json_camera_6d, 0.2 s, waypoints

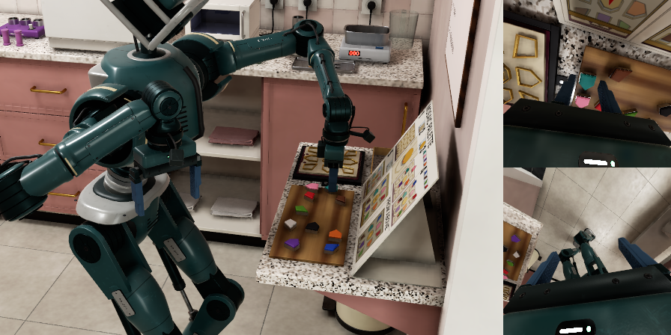R -163 63 1321, -1 89 46, -83 25 -50, 110. L 215 39 1785, 0 88 47, -17 46 -87, 43. Base. Camera 896, 0 -89 -46
{"right": {"position": [-0.163, 0.063, 1.321], "rotation": [0.561, 0.389, -0.730, -0.828, 0.254, -0.501], "gripper": 0.110}, "left": {"position": [0.215, 0.039, 1.785], "rotation": [0.985, 0.079, -0.153, -0.172, 0.464, -0.869], "gripper": 0.043}, "base": [0.000, 0.000, 0.000]}

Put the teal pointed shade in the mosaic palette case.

{"right": {"position": [-0.163, 0.064, 1.321], "rotation": [0.561, 0.389, -0.730, -0.828, 0.254, -0.501], "gripper": 0.110}, "left": {"position": [0.215, 0.047, 1.789], "rotation": [0.985, 0.078, -0.154, -0.172, 0.465, -0.869], "gripper": 0.043}, "base": [0.000, 0.000, 0.000]}
